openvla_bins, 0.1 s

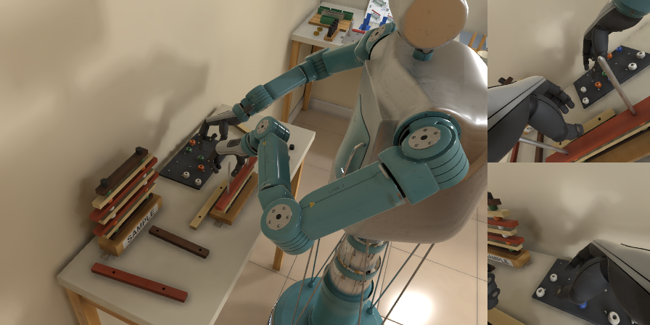R -112 -45 1268, -31 95 0, -92 -30 26, 19, tips 15 23 124, 16 71 125, 7 43 74. L -51 21 1172, -15 71 69, 93 33 -13, 33, tips 15 -23 124, 21 -71 125, 3 -71 125. Camera 892, 6 -76 -65

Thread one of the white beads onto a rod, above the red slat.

116 140 131 127 137 136 50 128 128 128 128 128 128 128 128 128 117 130 124 130 119 118 89 128 128 128 128 128 128 128 128 128
